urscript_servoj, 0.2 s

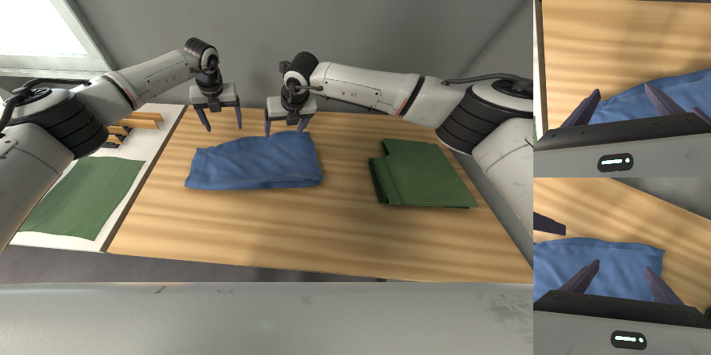R joints 85 16 -92 72 -110 71 51, 632 -59 902, 37 5 -93, 14 -99 0, 105. L joints 83 15 -84 48 -106 78 41, 675 157 892, 24 2 -97, 11 -99 1, 104. Torso joints 366. Base. Head 0 55. Camera 142 0 1324, 57 0 -82, 0 -100 0
servoj([1.4917, 0.2879, -1.6033, 1.2623, -1.9282, 1.2421, 0.8971]) # right
rq_move(46) # right
servoj([1.4464, 0.2572, -1.4669, 0.8439, -1.8568, 1.3543, 0.7151]) # left
rq_move(48) # left
set_torso([0.366])
set_base([0.000, 0.000, 0.0000])
set_head([-0.0003, 0.9616])

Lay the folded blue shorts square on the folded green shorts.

servoj([1.5012, 0.3187, -1.6066, 1.4133, -1.9417, 1.3047, 1.0378]) # right
rq_move(56) # right
servoj([1.4507, 0.2505, -1.4682, 0.8558, -1.8612, 1.3534, 0.7251]) # left
rq_move(56) # left
set_base([0.000, 0.000, 0.0003])
set_head([0.0005, 0.9596])
